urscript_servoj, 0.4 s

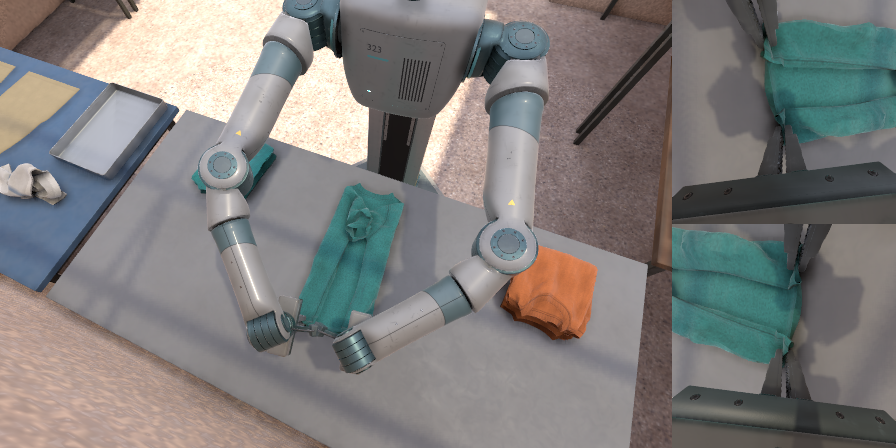R joints 84 9 -103 50 103 -84 -56, 709 -82 15, -22 1 -97, 97 9 -22, 7. L joints 81 12 -98 57 99 -84 -41, 692 74 15, -22 -6 -97, -97 -8 22, 6. Torso joints 698. Base. Camera 793 110 979, -37 -18 -91, -32 95 -6
servoj([1.4577, 0.1585, -1.8062, 0.8731, 1.8045, -1.4640, -0.9714]) # right
rq_move(241) # right
servoj([1.4212, 0.2176, -1.7060, 1.0008, 1.7311, -1.4642, -0.7239]) # left
rq_move(243) # left
set_torso([0.698])
set_base([0.000, 0.000, 0.0000])

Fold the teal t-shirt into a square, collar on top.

servoj([1.4508, 0.1493, -1.8028, 0.8477, 1.8141, -1.4813, -0.9895]) # right
servoj([1.4161, 0.2099, -1.7039, 0.9846, 1.7411, -1.4789, -0.7324]) # left
rq_move(255) # left
set_base([0.000, 0.000, -0.0001])
